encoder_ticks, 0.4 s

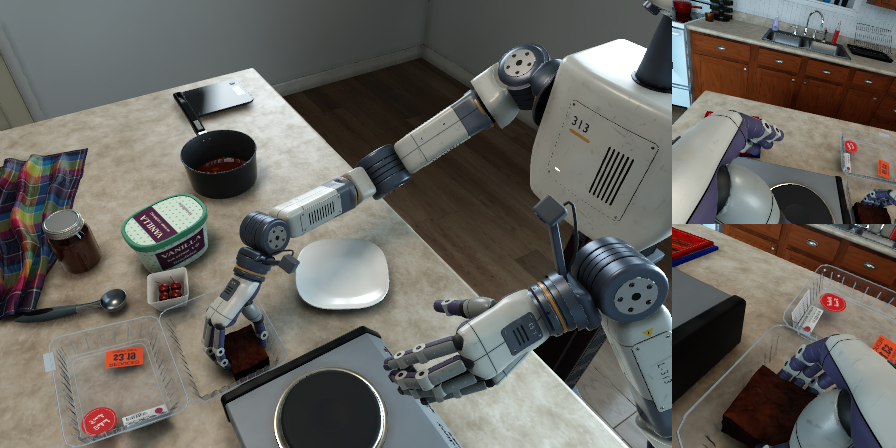R joints 48 19 -31 61 53 -51 8, 746 -146 27, 7 41 -91, 98 15 14, 58, tips 15 7 124, 21 81 126, 4 78 126, -12 75 122, -29 80 110. L joints 46 27 -20 123 33 -89 81, 584 121 310, 37 -67 -65, -91 -41 -10, 96, tips 15 12 123, 21 -106 124, 4 -106 125, -13 -107 122, -28 -104 102. Torso joints 771. Base. Camera 838 360 815, -36 -63 -69, -87 50 0
2596,2269,1694,2739,2650,1465,2137,58,15,7,124,21,81,126,4,78,126,-12,75,122,-29,80,110,2571,2360,1821,3451,2429,1039,2967,96,15,12,123,21,-106,124,4,-106,125,-13,-107,122,-28,-104,102,771,0,0,2048

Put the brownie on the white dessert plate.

2602,2272,1695,2749,2647,1452,2147,55,15,8,125,21,81,126,4,77,126,-12,75,122,-27,74,109,2571,2360,1821,3451,2429,1039,2967,96,15,12,123,21,-106,124,4,-106,125,-13,-107,122,-28,-104,102,771,0,0,2048
